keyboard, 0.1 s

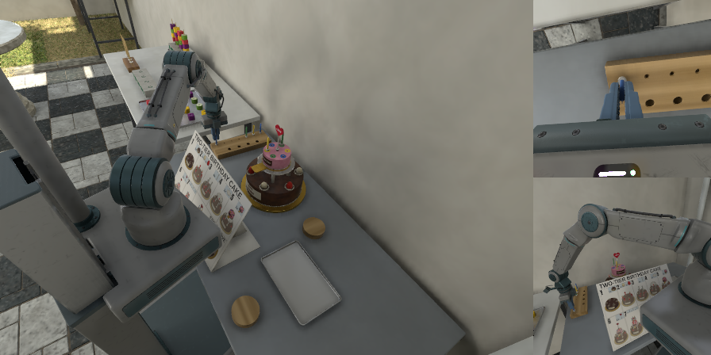R -198 806 1082, 0 100 0, 89 -1 45, 7. Base. Camera 882, 4 70 71, 100 -6 0

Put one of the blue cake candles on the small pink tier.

> x3
